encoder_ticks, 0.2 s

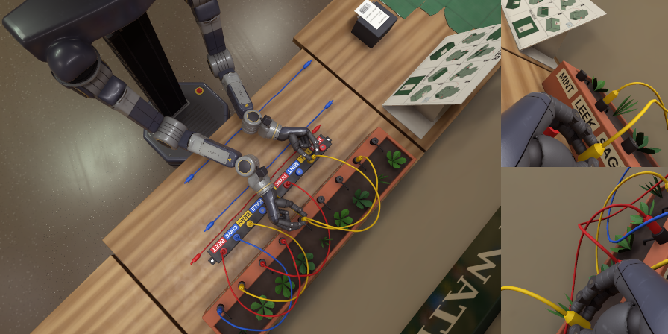R joints -17 47 -3 52 -63 -31 150, 793 -55 994, 87 47 -11, 48 -88 1, 9, tips 15 34 124, 24 58 125, 7 58 125, -10 43 56, -22 42 51. L joints -18 23 -4 77 -74 -47 158, 678 136 937, 97 -23 -11, -23 -97 -3, 9, tips 14 -35 124, 23 -59 125, 5 -58 125, -10 -43 56, -22 -42 51. Torso joints 534. Base. Camera 690 -199 1932, -13 16 -98, 71 70 2
1855,2583,2018,2641,1326,1697,3754,9,15,34,124,24,58,125,7,58,125,-10,43,56,-22,42,51,1847,2313,2004,2921,1205,1511,3843,9,14,-35,124,23,-59,125,5,-58,125,-10,-43,56,-22,-42,51,534,0,0,2048

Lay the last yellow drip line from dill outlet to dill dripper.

1854,2581,2018,2637,1322,1699,3762,0,17,53,117,22,48,121,5,50,121,-11,42,56,-21,42,51,1847,2311,2004,2917,1205,1513,3854,0,16,-54,117,22,-49,122,6,-49,120,-10,-43,56,-22,-42,51,534,0,0,2048
